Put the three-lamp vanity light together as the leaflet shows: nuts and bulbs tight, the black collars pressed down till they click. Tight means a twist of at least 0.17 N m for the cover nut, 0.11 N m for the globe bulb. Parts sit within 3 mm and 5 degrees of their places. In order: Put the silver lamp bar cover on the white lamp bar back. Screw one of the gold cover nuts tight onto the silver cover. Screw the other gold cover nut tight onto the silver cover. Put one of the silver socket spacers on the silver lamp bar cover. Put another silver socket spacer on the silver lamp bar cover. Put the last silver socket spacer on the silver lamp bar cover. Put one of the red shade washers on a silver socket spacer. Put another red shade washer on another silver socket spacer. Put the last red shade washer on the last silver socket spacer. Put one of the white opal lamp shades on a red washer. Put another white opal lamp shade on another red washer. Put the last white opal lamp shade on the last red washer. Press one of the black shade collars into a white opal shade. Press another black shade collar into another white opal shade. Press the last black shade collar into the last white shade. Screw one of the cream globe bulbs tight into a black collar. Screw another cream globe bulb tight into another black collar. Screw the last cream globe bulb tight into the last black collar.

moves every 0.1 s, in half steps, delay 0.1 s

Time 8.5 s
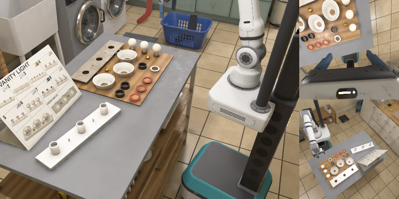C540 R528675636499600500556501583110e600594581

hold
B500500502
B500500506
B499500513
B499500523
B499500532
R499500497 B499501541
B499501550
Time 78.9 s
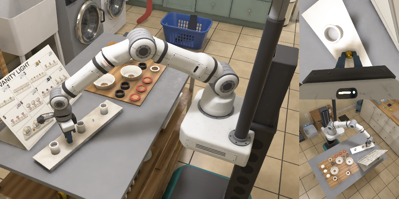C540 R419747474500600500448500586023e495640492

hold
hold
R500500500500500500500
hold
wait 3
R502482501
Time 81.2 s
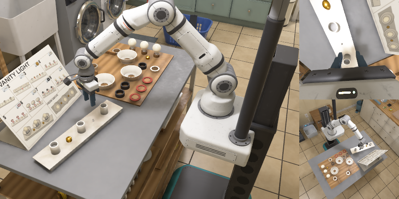C540 R440727518500600499431501573042e514614515

R551498603502488501500
R550500605500488500500
R550498605501488498500
R550500605501488498500
R551498603500488500500
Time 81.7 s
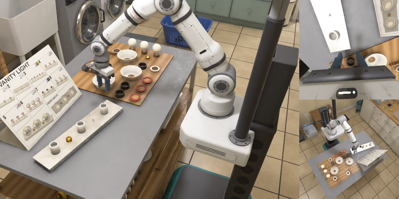C540 R453727544500600499424500565042e522609527

R551500603500488500500
R551500603503488499500
R551500603503488499500
R551498603500488500500
R550500605500488500500
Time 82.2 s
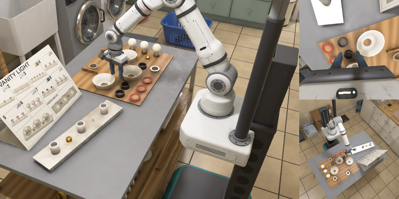C540 R466727571500600499417500556042e528608539

R550500605500488500500
R551500603503488499500
R551498603503488499500
R551500603500488500500
R551500603500488500500
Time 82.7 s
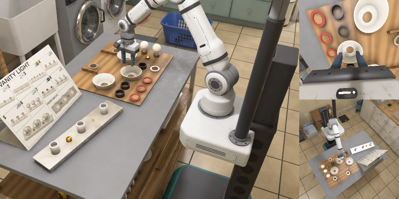C540 R479727597500600499412500547042e534610552

R551500603500488500500
R551500603503488499500
R551502603501488498500
R549500604500488500500
R549500602500488500500
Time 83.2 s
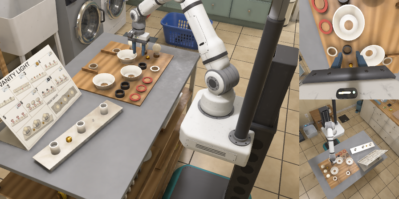C540 R492727624500600499407500537042e539615565

R550504601502488501500
R548510595502488501500
R539520578500488500500
R527532557501490498500
R513546528
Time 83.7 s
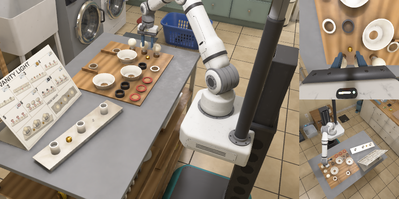C540 R503732646500600499404500527042e542624578

R504556511502498501500
R502554501
R501544498
R501524498
hold
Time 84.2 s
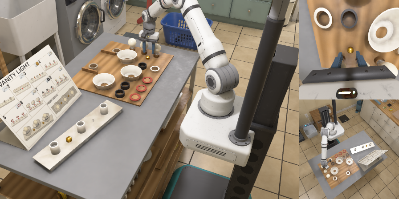C540 R503743647499600500404500526042e541630582

R500500500
hold
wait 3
R497512501
R494524504
R494530504
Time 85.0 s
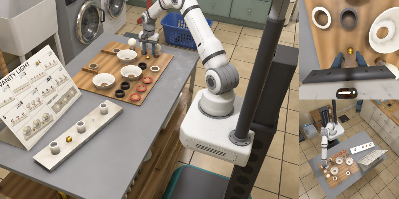C540 R502746647499600500404500526042e540632583

R496528503
R499526502
R500524500
R500514500
hold
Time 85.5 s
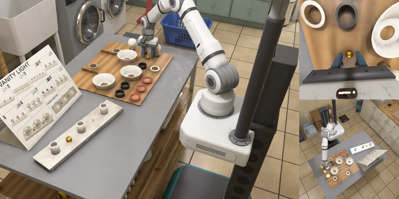C540 R502752647500600500404500526042e539635585

hold
R500500500500500500470
hold
hold
hold
hold
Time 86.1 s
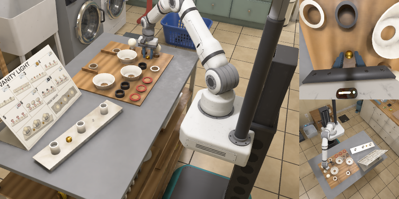C540 R502752647500600500404500526026e539635585

hold
hold
hold
R500482500
R500462500
R500432500
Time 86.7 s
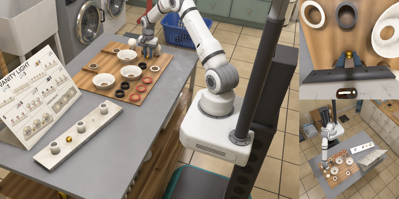C540 R502748648499600500404500526023e539633584

R501414498
R500410500
R501422498500498500500
R497446492500494500500
R491468481500490500500
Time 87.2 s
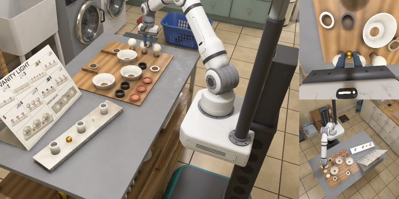C540 R502729647499600500403499525023e542624578

R481484456498484499500
R470490433500476500500
R460496411500472500500
R455498397500468500500
R453498392498466499500
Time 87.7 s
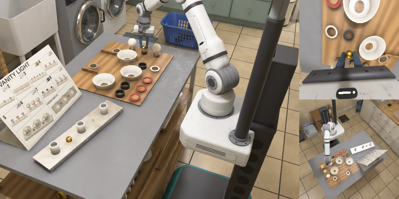C540 R494727629500600500400500504023e540617567

R454498390498466499500
R454498390500468500500
R454500390500468500500
R453500392499466502500
R453500392497466501500
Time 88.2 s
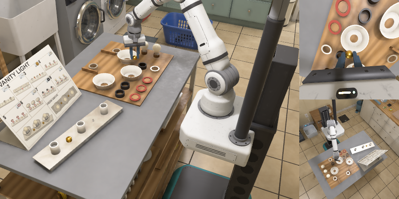C540 R482727601500600500403500474023e535610553

R453498392497466501500
R452498389498468499500
R452498389500468500500
R454498390500466500500
R454500390499466502500
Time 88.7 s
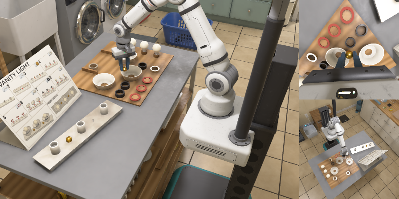C540 R469727570500600500417500445023e531607540

R453500392497466501500
R453500392498468499500
R454498390500468500500
R452498389499466502500
R454498390499466502500
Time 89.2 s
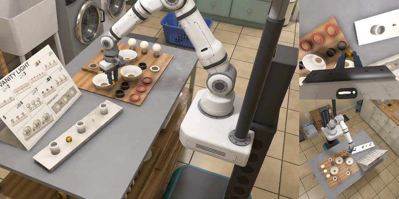C540 R457727543500600500437500423023e525607527

R453500392498468499500
R453500392498468499500
R452502389497466501500
R455504393499466502500
R459516399499466502500
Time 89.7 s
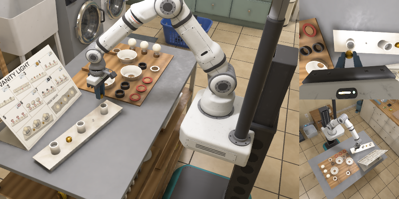C540 R446727518500600500459500409023e518611515

R462528412500466500500
R474544442498472499500
R488556470498482499500
R497556492499492502500
R501546498
